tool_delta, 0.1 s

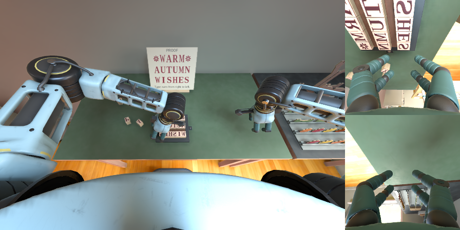R 380 468 223, 39 92 -4, 12 -1 99, 39, tips 18 -27 131, 19 27 131, -19 28 131, -19 -27 131. L -79 506 206, -39 92 1, -1 1 -100, 49, tips 18 32 131, 19 -34 131, -19 -26 130, -19 27 130. Base. Head 0 60. Camera 586, 0 87 50, 100 0 0

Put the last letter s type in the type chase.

R500500500500500500501t500500500i500501500m500500500r500500500 L454481505500500500511t500506500i500496500m500489501r500511501 B500500500 E501500
